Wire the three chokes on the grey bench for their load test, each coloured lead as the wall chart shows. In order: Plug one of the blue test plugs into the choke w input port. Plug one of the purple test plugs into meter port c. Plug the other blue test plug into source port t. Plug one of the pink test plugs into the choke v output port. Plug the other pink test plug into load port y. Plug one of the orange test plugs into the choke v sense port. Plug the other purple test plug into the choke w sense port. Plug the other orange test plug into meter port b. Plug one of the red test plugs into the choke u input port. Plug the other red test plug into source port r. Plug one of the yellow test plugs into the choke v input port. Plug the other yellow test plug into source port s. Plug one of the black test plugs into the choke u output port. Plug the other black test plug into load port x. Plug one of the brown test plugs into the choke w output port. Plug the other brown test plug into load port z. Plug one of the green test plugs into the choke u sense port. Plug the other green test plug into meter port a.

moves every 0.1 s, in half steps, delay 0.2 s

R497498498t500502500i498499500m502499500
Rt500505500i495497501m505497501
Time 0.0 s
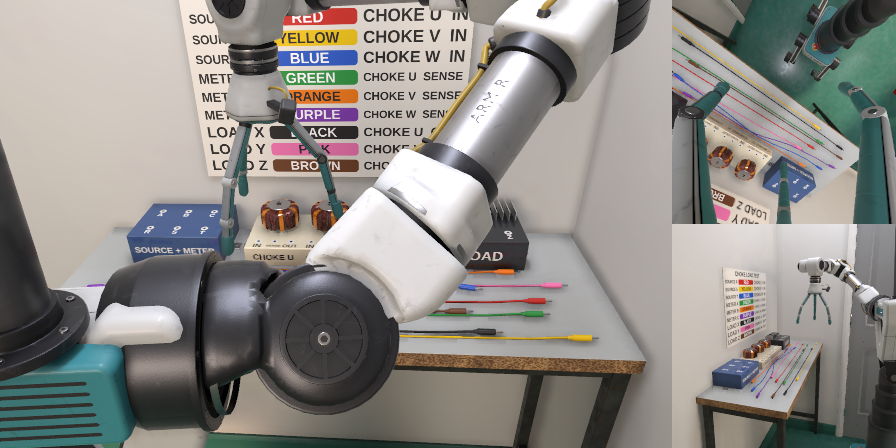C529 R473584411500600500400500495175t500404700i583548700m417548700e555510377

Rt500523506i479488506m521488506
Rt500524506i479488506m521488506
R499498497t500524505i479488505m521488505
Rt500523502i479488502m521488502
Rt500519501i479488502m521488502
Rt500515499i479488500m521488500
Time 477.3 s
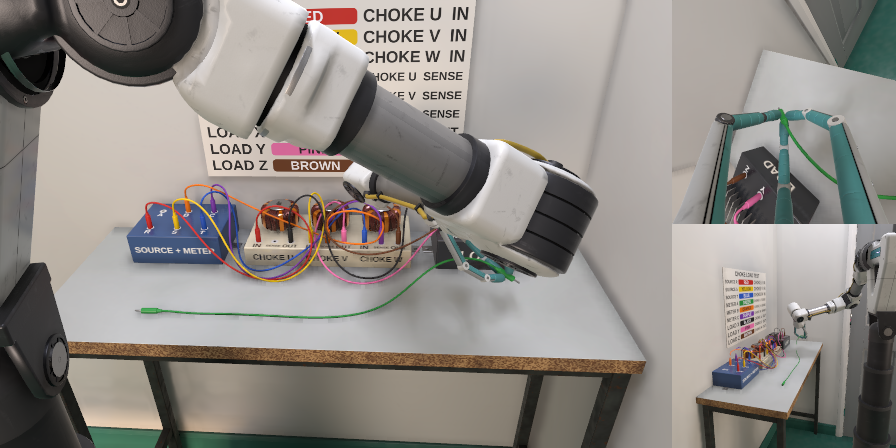C529 R565628437563576483427565520006t500489699i507505699m493504699e542560361

R402466532512536523500e513456561
R400476531513536524500e509460555
R398480530513536524500e500474547
R398480530516534524500e497480540
R395480531516534524500e499476537
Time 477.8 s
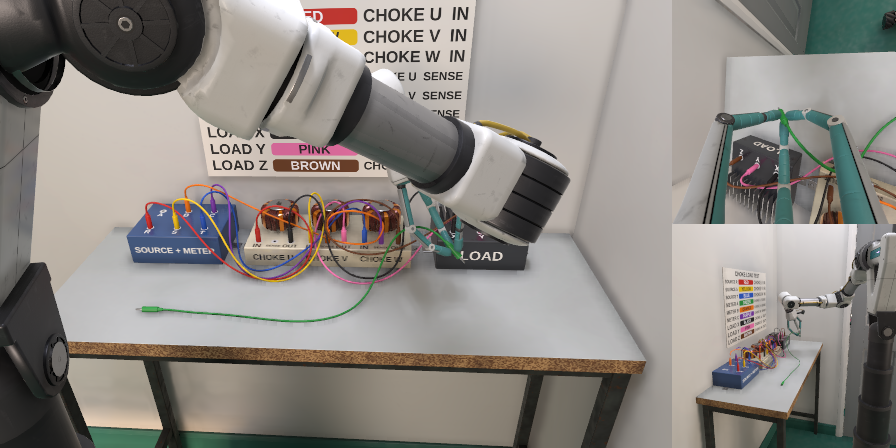C529 R541620445540588476426547548006t500489699i507505699m493504699e541556376

R395480531517534522500e507466532
R395482531520536521500e510460529
R397482529521536519500e513456524
R395482528522536518500e514454523
R396482526522536518500e509466520
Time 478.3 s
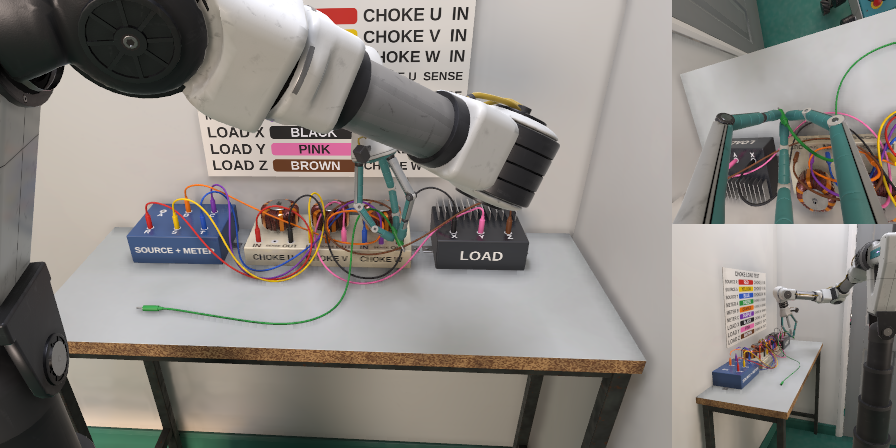C529 R517617452520596481436528572006t500489699i507505699m493504699e541549383

R396482526522536518500e499490513
R395482528525534517500
R393484527526534515500
R393484527526534511500
R391484526526536511500
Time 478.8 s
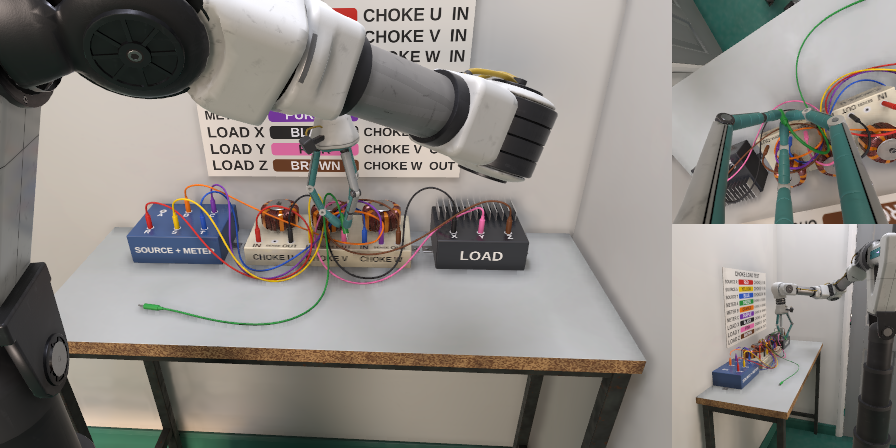C529 R496614459506600493453509588006t500489699i507505699m493504699e541547387

R391484526525536508500
R393486527525536508500
R402496528526534506500
R415510529529534506500
R443540529527534505500
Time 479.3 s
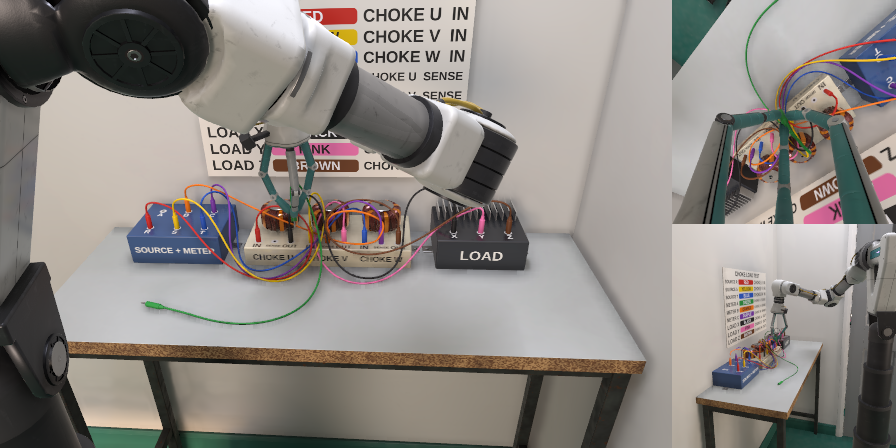C529 R470611468499599513482487597006t500489699i507505699m493504699e530559393

R470564531527532502500
R490570536521526501500
R498558538516516500500
R500538539509508501500
R501524533
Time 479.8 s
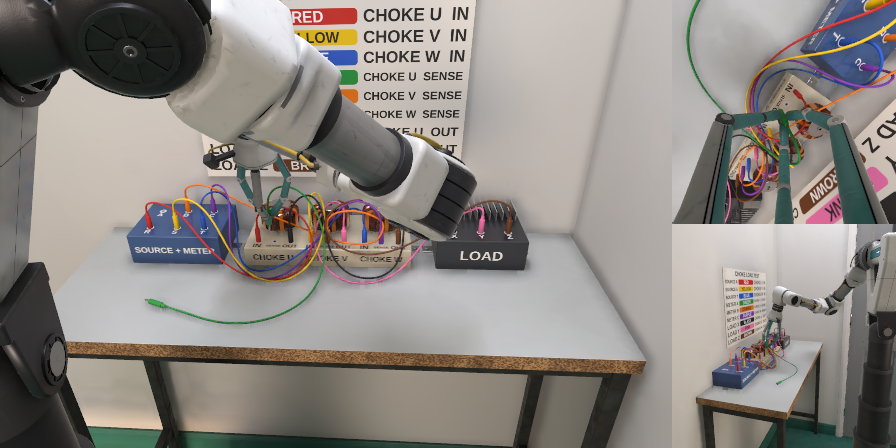C529 R461620476502595530503470595006t500489699i507505699m493504699e523568391

R501510522
hold
R499498502
hold
hold
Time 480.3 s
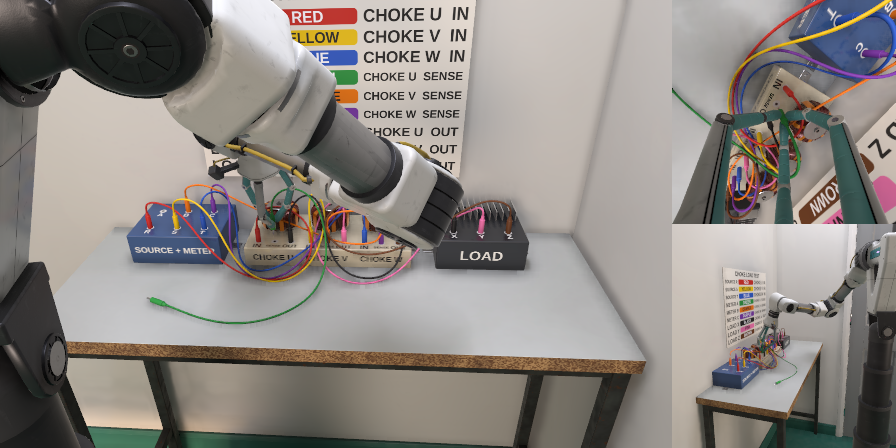C529 R461626483503594533507467594006t500489699i507505699m493504699e520571392

hold
hold
hold
R498504496501502498500
R496512495504502498500t500515494i481489491m519489491
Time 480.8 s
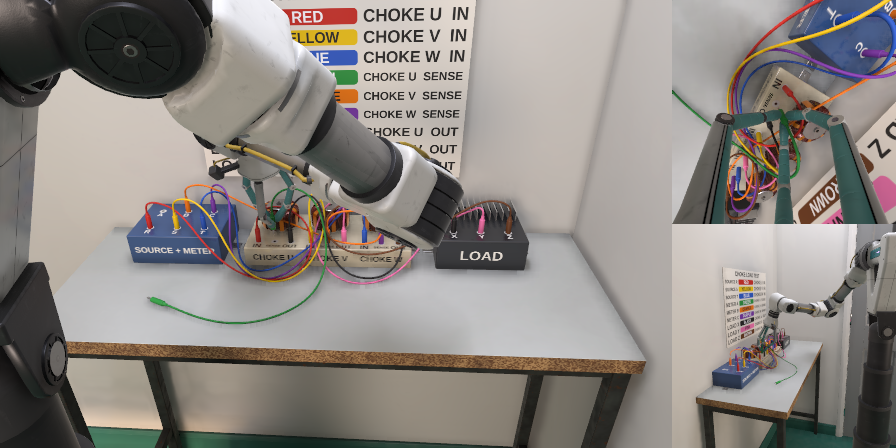C529 R461626483503594533507467594006t500489699i507505699m493504699e520571392

R496518495505502496500i480488491m520488491
R496518495505500496500t500515494
R497514498504500498500
R498510499
R500508500
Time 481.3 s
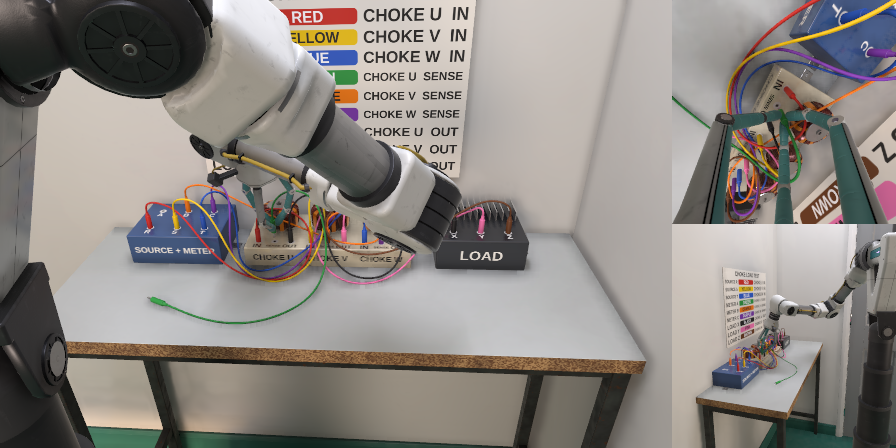C529 R461629483505593535507464593006t500489698i507505699m493504699e519572390

R500508500
R499510497
R499510497
R498510496
hold
